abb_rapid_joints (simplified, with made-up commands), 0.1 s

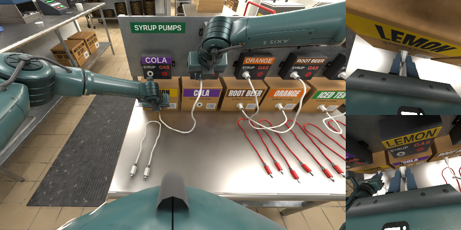R joints 115 28 -113 98 -105 65 -104, 575 -104 248, 58 -1 -81, 0 -100 1, 16. L joints 92 15 -121 76 -118 46 -97, 623 65 53, 56 -6 -83, -1 -100 6, 16. Torso joints 351. Base. Head 0 46. Camera 107 0 520, 70 0 -71, 0 -100 0
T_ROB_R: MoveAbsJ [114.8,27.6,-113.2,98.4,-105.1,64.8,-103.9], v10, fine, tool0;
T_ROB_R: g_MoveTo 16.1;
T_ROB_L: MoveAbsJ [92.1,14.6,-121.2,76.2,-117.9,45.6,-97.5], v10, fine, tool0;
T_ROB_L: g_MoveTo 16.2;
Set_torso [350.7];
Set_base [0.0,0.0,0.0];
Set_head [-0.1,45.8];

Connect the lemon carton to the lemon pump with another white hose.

T_ROB_R: MoveAbsJ [114.7,27.6,-113.2,98.2,-105.0,64.7,-104.1], v10, fine, tool0;
T_ROB_R: g_MoveTo 0.0;
T_ROB_L: MoveAbsJ [92.4,12.3,-122.1,74.6,-119.0,48.2,-97.5], v100, fine, tool0;
T_ROB_L: g_MoveTo 0.1;
Set_head [-0.2,45.7];
